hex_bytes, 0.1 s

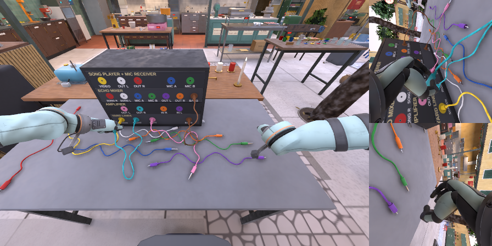R 332 405 304, 53 85 7, -4 -6 100, 14, tips 14 21 90, 14 58 91, 5 37 62. L -289 389 343, -10 85 52, -96 5 -28, 2, tips 15 -28 90, 15 -48 92, 6 -37 53. Base. Head 0 35. Camera 523, 0 71 70, 100 0 0

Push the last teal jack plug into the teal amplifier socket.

800800800800800800D3180080080080080080080080080079371883087F7FC8CAFFF800800800800800800800800800800800800800800
